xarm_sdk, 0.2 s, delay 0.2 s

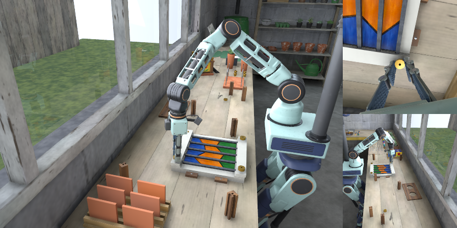R 463 261 69, 1 -1 -100, -42 91 -1, 25. Base. Camera 243 1169 708, 24 -87 -43, -96 -27 1
arm.set_servo_cartesian([462.5, 260.7, 69.0, -179.6, 0.2, -155.2])
arm.set_gripper_position(156)
base.move(0.0, 0.0, 0.0)

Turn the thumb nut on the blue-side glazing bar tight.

arm.set_servo_cartesian([461.7, 261.4, 68.9, -180.2, 0.2, -208.2])
arm.set_gripper_position(111)
base.move(0.0, 0.2, 0.0)
